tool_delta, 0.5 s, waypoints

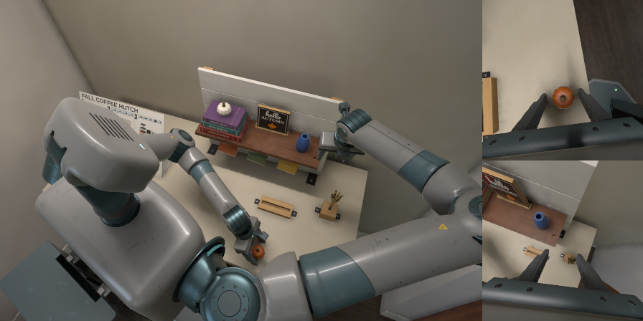R 279 838 574, 5 95 30, 99 0 -14, 70. L 40 1181 376, 29 95 -11, -36 0 -93, 80. Base. Camera 1200, -2 83 56, 100 2 0

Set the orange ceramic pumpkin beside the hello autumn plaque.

R499500501500500500500 L500500499500500500463 B500500500
